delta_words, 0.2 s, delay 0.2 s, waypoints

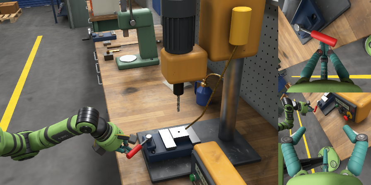R 23 466 289, 0 46 89, 100 -1 1, 102. L -77 645 733, 47 84 29, 8 28 -96, 2. Camera 724, -3 48 87, 100 6 0

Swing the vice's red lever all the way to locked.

R right 3 down 1 near 2 tipaway 0 open 1 L right 7 down 1 near 9 tipnear 1 cw 1 tipright 1 close 2
